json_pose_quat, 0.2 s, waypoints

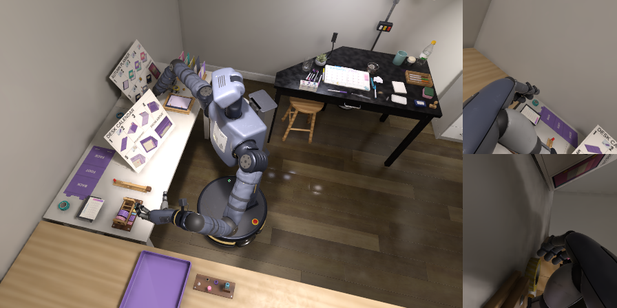R 56 -801 796, -79 2 -61, -9 -99 9, 68, tips 15 5 125, 21 88 125, 4 89 125, -13 89 122, -28 90 109. L 531 188 1184, 2 -95 -31, -100 -1 -4, 96, tips 15 12 123, 21 -106 124, 4 -106 125, -13 -107 122, -28 -104 102. Base. Camera 547 785 2264, -31 -49 -81, -87 49 4
{"right": {"position": [0.056, -0.801, 0.796], "rotation": [0.019, 0.895, -0.061, -0.441], "gripper": 0.068, "thumb": [0.015, 0.005, 0.125], "index": [0.021, 0.088, 0.125], "middle": [0.004, 0.089, 0.125], "ring": [-0.013, 0.089, 0.122], "little": [-0.028, 0.090, 0.109]}, "left": {"position": [0.531, 0.188, 1.184], "rotation": [0.402, 0.568, -0.576, 0.429], "gripper": 0.096, "thumb": [0.015, 0.012, 0.123], "index": [0.021, -0.106, 0.124], "middle": [0.004, -0.106, 0.125], "ring": [-0.013, -0.107, 0.122], "little": [-0.028, -0.104, 0.102]}, "base": [0.000, 0.000, 0.000]}

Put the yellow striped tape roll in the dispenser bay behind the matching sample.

{"right": {"gripper": 0.046, "thumb": [0.015, 0.016, 0.125], "index": [0.021, 0.076, 0.125], "middle": [0.004, 0.077, 0.125], "ring": [-0.013, 0.077, 0.122], "little": [-0.028, 0.082, 0.110]}, "left": {"position": [0.531, 0.187, 1.184]}}
